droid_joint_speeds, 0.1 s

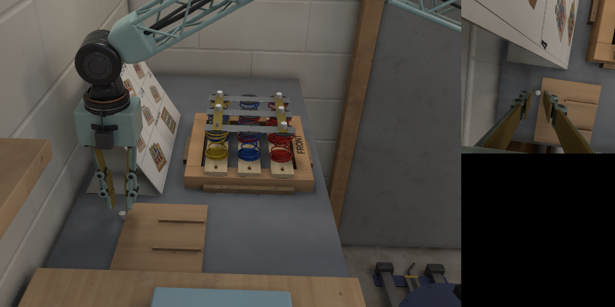R joints 11 65 55 0 61 96, 1049 -207 910, 0 0 -100, -96 29 0, 30. Torso joints 171. Base. Camera 1049 647 1575, -24 -80 -55, -96 28 2

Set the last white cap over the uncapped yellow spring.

[0.00, 0.04, 0.04, 0.00, -0.09, 0.00, 0.83, 0.000, 0.000, 0.000, 0.00]
